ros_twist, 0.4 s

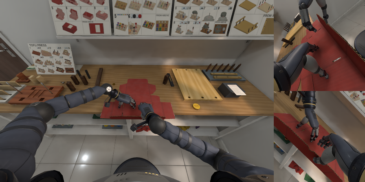R 434 -30 909, 28 8 -96, 92 27 29, 49, tips 14 12 125, 21 76 125, 4 77 125, -12 77 122, -27 79 109. L 512 79 855, 1 -4 -100, 0 100 -4, 96, tips 15 13 123, 21 -106 124, 4 -107 126, -13 -107 122, -28 -104 102. Base. Head 0 48. Camera 125 0 1471, 67 0 -74, 0 -100 0

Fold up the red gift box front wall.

right_twist: {linear: {x: 0.099, y: -0.001, z: -0.030}, angular: {x: -0.07, y: 0.24, z: -0.04}}
right_gripper: {position: 0.031}
right_thumb: {thumb_x: 0.001, thumb_y: 0.011, thumb_z: -0.002}
right_index: {index_x: 0.000, index_y: 0.000, index_z: 0.000}
right_middle: {middle_x: 0.000, middle_y: 0.000, middle_z: 0.000}
right_ring: {ring_x: 0.000, ring_y: 0.000, ring_z: 0.000}
right_little: {little_x: 0.000, little_y: 0.000, little_z: 0.000}
left_twist: {linear: {x: 0.000, y: 0.000, z: 0.000}, angular: {x: 0.00, y: 0.00, z: 0.00}}
left_gripper: {position: 0.090}
left_thumb: {thumb_x: 0.000, thumb_y: -0.003, thumb_z: 0.000}
left_index: {index_x: 0.000, index_y: 0.000, index_z: 0.000}
left_middle: {middle_x: -0.001, middle_y: -0.003, middle_z: -0.002}
left_ring: {ring_x: 0.000, ring_y: 0.000, ring_z: 0.000}
left_little: {little_x: 0.000, little_y: 0.000, little_z: 0.000}
cmd_vel: {linear: {x: 0.000, y: 0.000}, angular: {z: 0.000}}
head: {pan: 0.00, tilt: 0.00}
